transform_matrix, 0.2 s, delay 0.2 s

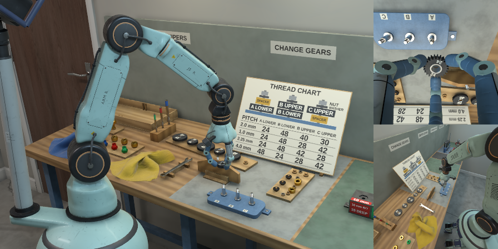R 223 -349 132, 0 0 -100, 76 65 0, 32, tips 0 -24 146, 21 12 146, -21 12 146. Base. Camera -1067 -644 863, 87 28 -40, 27 -96 -7
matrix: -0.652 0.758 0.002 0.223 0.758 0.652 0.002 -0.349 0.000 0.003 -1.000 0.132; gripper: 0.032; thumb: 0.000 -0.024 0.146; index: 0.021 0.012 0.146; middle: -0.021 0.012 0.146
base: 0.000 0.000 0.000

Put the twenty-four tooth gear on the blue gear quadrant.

matrix: -0.633 0.774 -0.004 0.208 0.774 0.633 -0.002 -0.346 0.001 -0.004 -1.000 0.123; gripper: 0.017; thumb: 0.000 -0.007 0.139; index: 0.003 -0.002 0.136; middle: -0.002 -0.001 0.136
